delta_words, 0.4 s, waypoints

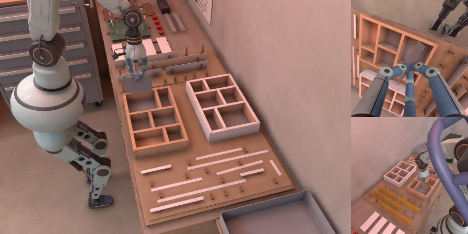R -164 882 1086, 0 97 -24, -6 24 97, 0, tips 0 -7 147, 6 5 147, -6 5 147. Base. Camera 1079, 0 72 70, 100 0 0

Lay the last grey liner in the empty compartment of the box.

R right 49 down 33 near 141 tipnear 18 cw 7t499511494i489491492m508493494 B500500500
